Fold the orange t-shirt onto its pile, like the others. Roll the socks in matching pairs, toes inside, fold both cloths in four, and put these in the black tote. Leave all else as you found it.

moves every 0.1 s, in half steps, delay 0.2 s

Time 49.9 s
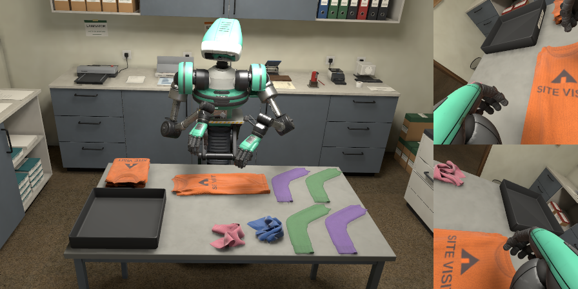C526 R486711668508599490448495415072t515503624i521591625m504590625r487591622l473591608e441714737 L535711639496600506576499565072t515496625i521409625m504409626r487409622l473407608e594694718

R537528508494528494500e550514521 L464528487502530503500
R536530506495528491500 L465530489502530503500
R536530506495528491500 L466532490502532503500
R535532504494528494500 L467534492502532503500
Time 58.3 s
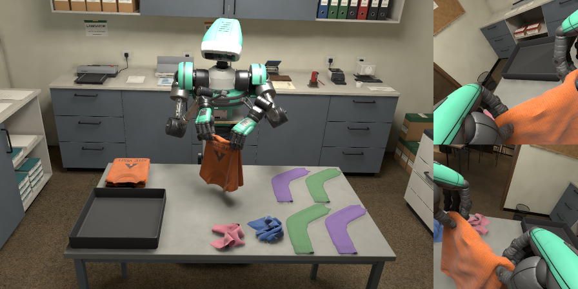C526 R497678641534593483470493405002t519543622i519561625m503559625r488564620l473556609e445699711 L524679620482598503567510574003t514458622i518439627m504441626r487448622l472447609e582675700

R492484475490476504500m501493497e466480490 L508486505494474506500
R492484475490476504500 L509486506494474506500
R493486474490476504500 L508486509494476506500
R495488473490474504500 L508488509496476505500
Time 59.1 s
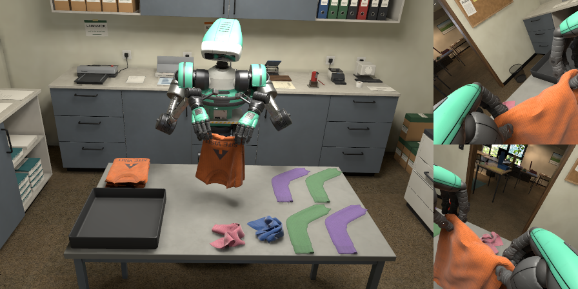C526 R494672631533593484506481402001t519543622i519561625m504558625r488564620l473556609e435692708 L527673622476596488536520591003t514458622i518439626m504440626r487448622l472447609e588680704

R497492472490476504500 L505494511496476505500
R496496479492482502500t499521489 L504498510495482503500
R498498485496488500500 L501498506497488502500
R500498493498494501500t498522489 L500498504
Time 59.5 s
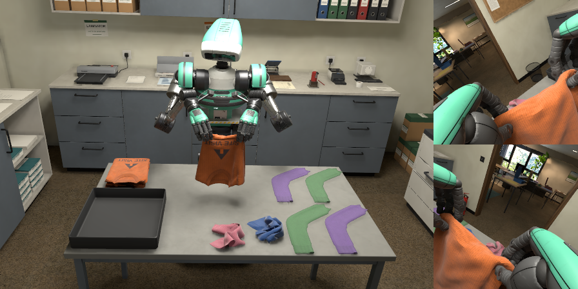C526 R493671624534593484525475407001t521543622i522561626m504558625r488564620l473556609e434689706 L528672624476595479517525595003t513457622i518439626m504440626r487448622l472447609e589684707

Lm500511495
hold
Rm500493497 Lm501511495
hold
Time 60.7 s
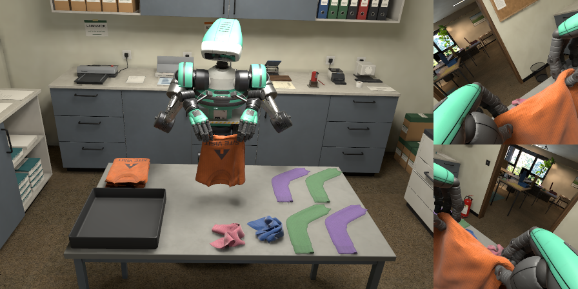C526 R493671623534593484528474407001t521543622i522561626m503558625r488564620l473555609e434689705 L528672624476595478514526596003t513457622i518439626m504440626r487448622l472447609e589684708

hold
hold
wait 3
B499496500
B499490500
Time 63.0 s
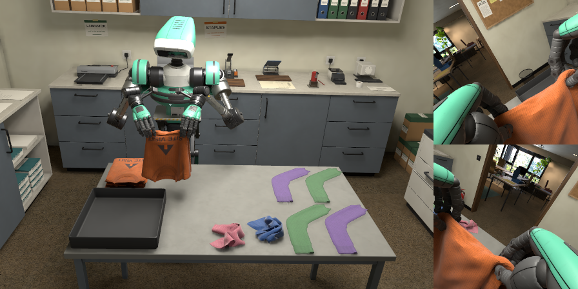C526 R424671631534593484528474408001t521543622i522561626m503558625r488564620l473555609e364689713 L458672632476595478513526596003t513457622i518439626m504440626r487448622l472447609e519684716

B492447500
B493450501
B494454501
B494458500
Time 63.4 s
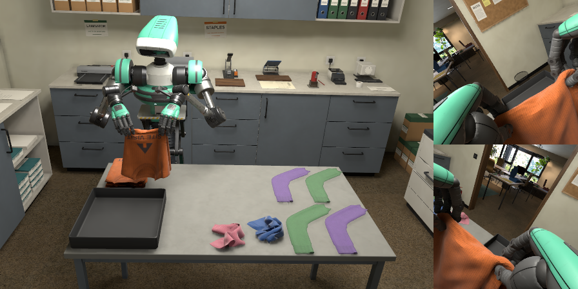C526 R403671633534593484528474408001t521543622i522561626m503558625r488564620l473555609e346689715 L437672635476595478513526596003t513457622i518439626m504440626r487448622l472447609e501684718

B494463500
B495468500
B496473500
B497479500
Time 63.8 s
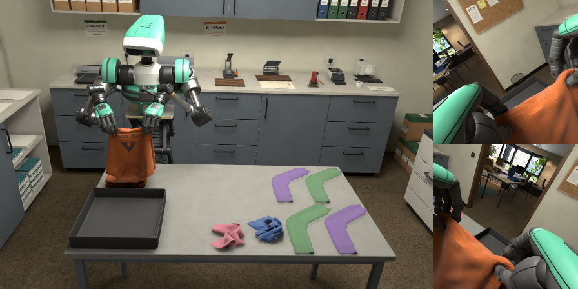C526 R385671635534593484528474408001t521543622i522561626m503558625r488564620l473555609e327689717 L420672637477595478513526596003t513457622i518439626m504440626r487448622l472447609e483684720

B498485500
B499491500
hold
hold
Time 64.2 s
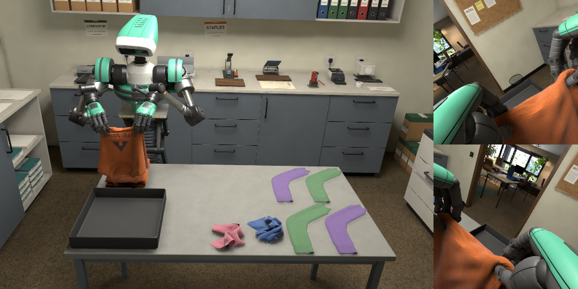C526 R377671636534593484528474408001t521543622i522561626m503558625r488564620l473555609e318689718 L411672638477595478513526596003t513457622i518439626m504440626r487448622l472447609e473684721

hold
hold
hold
hold
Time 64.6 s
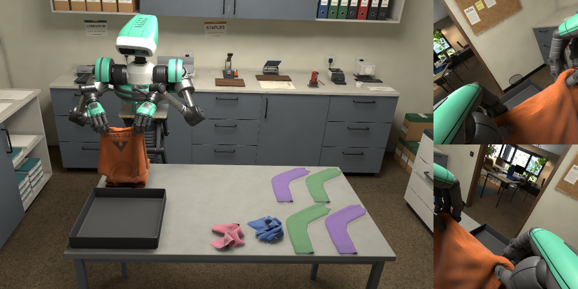C526 R378671636534593484528474408001t521543622i522561626m503558625r488564620l473555609e317689718 L412672638476595478513526596003t513457622i518439626m504440626r487448622l472447609e472684721

hold
hold
hold
hold
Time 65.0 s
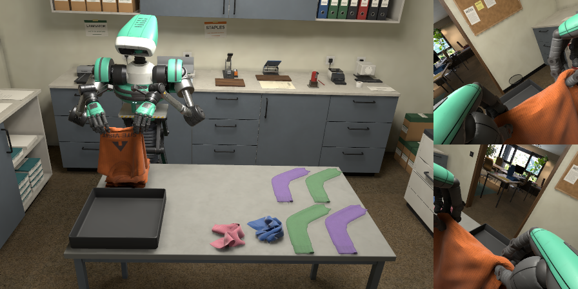C526 R377671636534593484528474408001t521543622i522561626m503558625r488564620l473555609e317689718 L412672638476595478513526596003t513457622i518439626m504440626r487448622l472447609e472684721

hold
hold
hold
hold
hold
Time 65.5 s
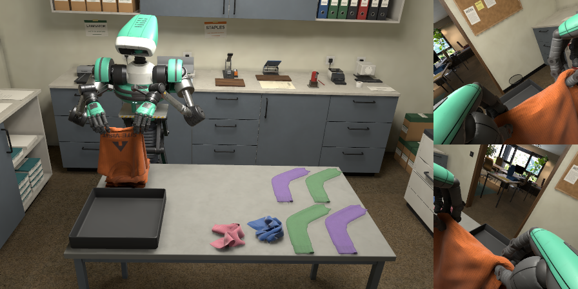C526 R377671636534593484528474408001t521543622i522561626m503558625r488564620l473555609e317689718 L412672638476595478513526596003t513457622i518439626m504440626r487448622l472447609e472684721

R502500485 L502500485
R503500467 L503500467
R505502455m501493497 L505502455
R506504452 L505504450
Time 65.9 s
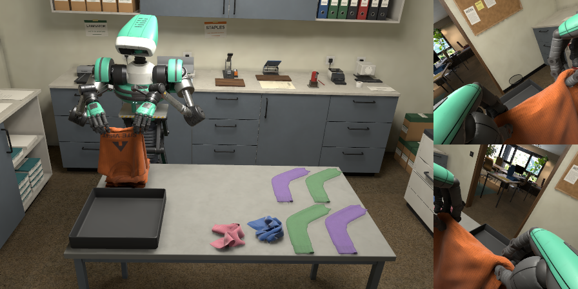C526 R378671634534593484528474408001t521543622i522561626m503558625r488564620l473555609e318687717 L412672636476595478513526596003t513457622i518439626m504440626r487448622l472447609e471683720

R505506462 L504508460
R503508477 L503508475498500501500
R502516492498500501500 L502516492
R500526504 L501526506
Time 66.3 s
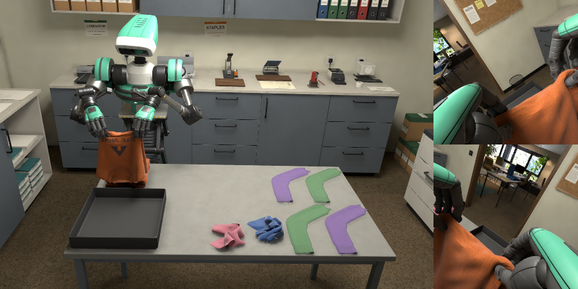C526 R378672625534593485528475408001t521543622i522561626m504558625r488564620l473555609e321684714 L413673626476595478513525596003t513457622i518439626m504440626r487448622l472447609e469681718

R499538514 L499538514
R498544520 L500544519
R497544523 L499544522
R497540523499500498500 L497540523498500501500
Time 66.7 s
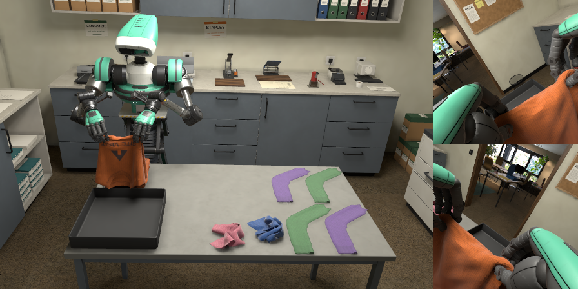C526 R379679626533593484529474408001t521543622i522561626m504558625r488564620l473555609e320689717 L413680627476594478513526596003t513457622i518439626m504440626r487448622l472447609e470686721

R499536524497500499500 L499536524
R498532527497500499500 L499534529496500500500
R499532529497500499500 L500532531
R498532532497500499500 L498532532497500499500
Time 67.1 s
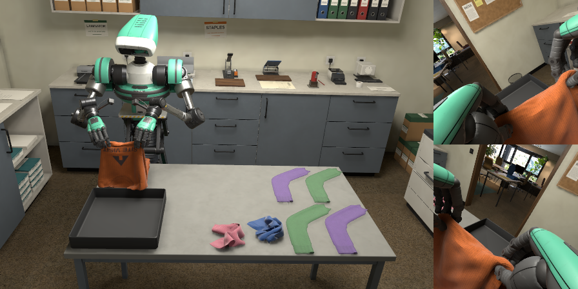C526 R378687630534593483528473408001t521543622i522561626m504558625r488564620l473555609e318694722 L413688632476594477513527595003t513457622i518439626m504440626r487448622l472447609e472690725

R498530534496498498500 L498530532497500502500
R496528535 L498530534497500502500
R499528536497500499500 L499530536497500499500
R500528538496500500500 L500528538497500499500
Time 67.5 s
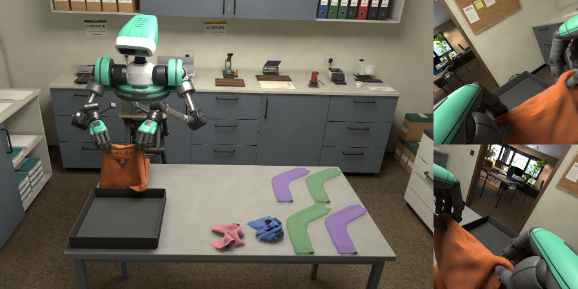C526 R378693637535592481528470409001t521543622i522561626m504558625r488564620l473555609e314700730 L412694638475593474513530595003t513457622i518439626m504440626r487448622l472447609e475696733

R499530536497500499500 L500530538497500499500
R498530534497500499500 L499530536497500502500
R499530536496500498500 L498530534496500500500
R499530536494500499500 L499530533496500500500
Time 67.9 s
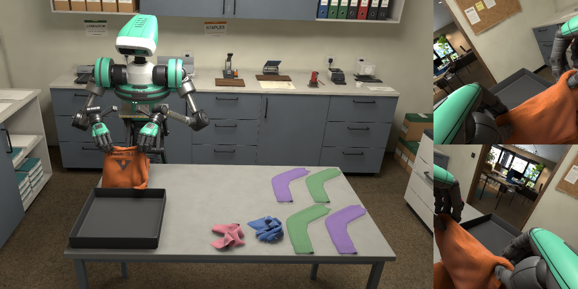C526 R378701645535591478528468410001t521543622i522561626m504558625r488564620l473555609e311706740 L412702647475592471513533594003t513457622i518439626m504440626r487448622l472447609e479701743

R498530534494500499500 L498530534494500501500e518512541
R498532532492500498500 L499532533491500501500
R498534532491500496500 L499534533491500501500
R497534533491500496500 L498534532491500501500
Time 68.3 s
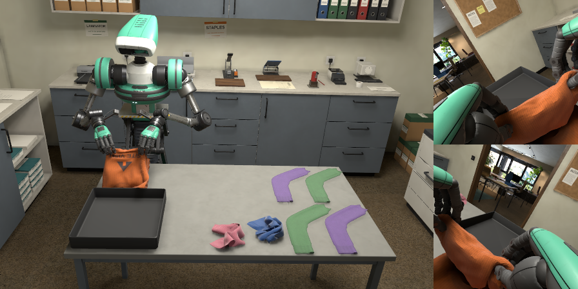C526 R377707653536590475527464411001t521543622i522561626m504558625r488564620l473555609e308709751 L412708654474591467513537592003t513457622i518439626m504440626r487448622l472447609e483704752

R498534534492498498500 L498532532491500501500
R498534534492498498500 L499534533491500501500
R499532533491500496500 L499534533489500502500
R497532533491500496500 L499532533490500504500
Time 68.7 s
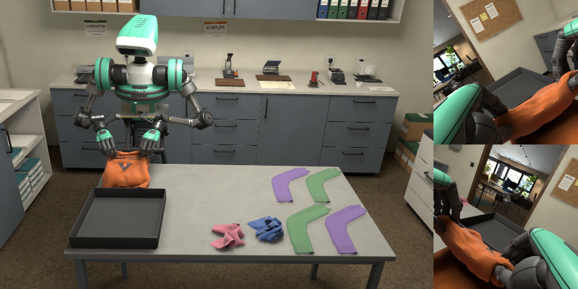C526 R377714660538587469527457414001t521543622i522561626m504558625r488564620l473555609e305711762 L411715661474588461513543589003t513457622i518439627m504440626r487448622l472447609e484707762

R498530534492500498500 L499528533491498501500
R499528536492500498500 L498528534491498501500
R499524536492500498500 L499526536491500501500
R497522537492500498500 L500522538492500502500
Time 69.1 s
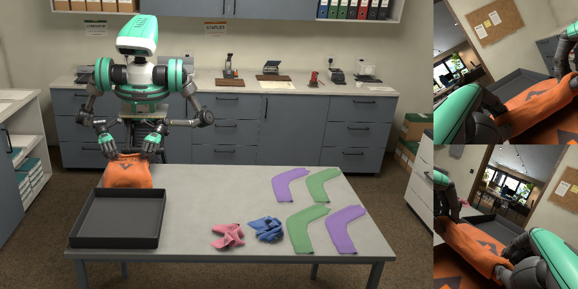C526 R377721667540584463526451417001t521543622i522561626m504558625r488564620l473555609e304712774 L411722668473585455512550586003t513457622i518439627m504440626r487448622l472447609e484709774

R498522539493500497500 L498520539494500501500
R499520540494500499500 L499520540496500500500
R498516543494500499500 L497516542496500500500e496496551
R497514542 L497514542496500500500e494494551
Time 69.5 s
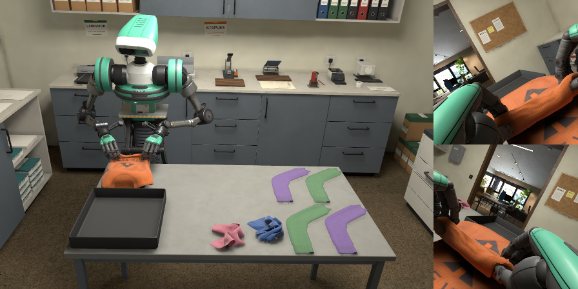C526 R376726674542581458525446420001t521543622i522561626m504558625r488564620l473555609e303711785 L411727676472582450511554583003t513457622i518439627m504440626r487448622l472447609e483710785

R498510534497500499500 L499510533496500500500e493496542
R499508524 L500508523e494496532
R500504512 L500504512e496498517
Le499500506
